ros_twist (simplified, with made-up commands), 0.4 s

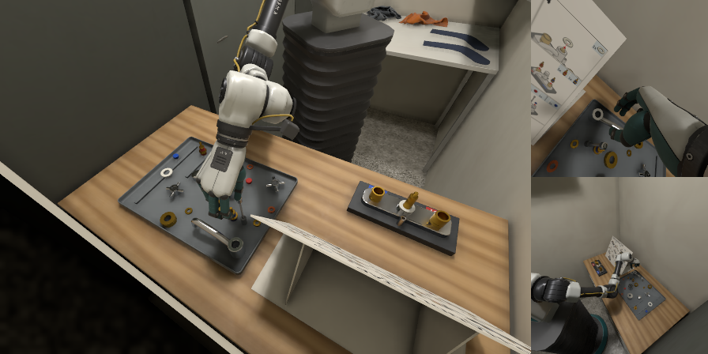R 510 -559 162, -4 -2 -100, 69 -72 -1, 30, tips 15 25 124, 24 70 125, 7 70 126, -10 40 66, -21 39 60. Base. Camera 812 -578 589, -62 20 -76, 35 93 -4

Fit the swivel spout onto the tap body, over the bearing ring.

twist: {linear: {x: 0.004, y: -0.088, z: -0.167}, angular: {x: -0.02, y: 0.00, z: -0.26}}
gripper: {position: 0.031}
thumb: {thumb_x: 0.000, thumb_y: 0.000, thumb_z: 0.000}
index: {index_x: 0.000, index_y: 0.000, index_z: 0.000}
middle: {middle_x: 0.000, middle_y: 0.000, middle_z: 0.000}
ring: {ring_x: 0.000, ring_y: 0.000, ring_z: 0.000}
little: {little_x: 0.000, little_y: 0.000, little_z: 0.000}
cmd_vel: {linear: {x: 0.000, y: 0.000}, angular: {z: 0.000}}
